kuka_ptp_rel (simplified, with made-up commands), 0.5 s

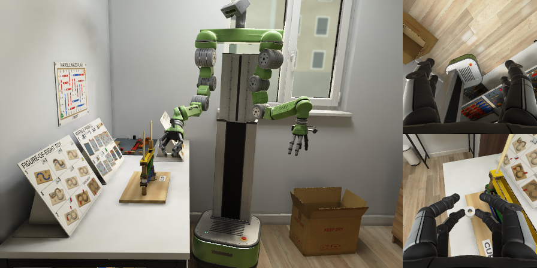R joints 4 -19 53 57 23 -44 88, 660 -208 960, 81 6 -58, 7 -100 0, 36, tips 18 -26 147, 18 26 146, -18 16 149, -18 -16 149. L joints 50 -28 29 110 123 144 -132, 246 397 920, 0 0 -100, 91 -41 0, 126, tips 18 74 147, 18 -74 147, -18 -74 147, -18 74 147. Torso joints 826. Base. Camera 1919 273 1350, -94 -25 -22, -26 96 4

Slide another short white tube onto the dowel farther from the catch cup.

R: PTP_REL {A1 1.09, A2 11.57, A3 7.35, A4 -5.69, A5 -3.21, A6 -14.61, A7 13.25}
R: GRIP(36.1)
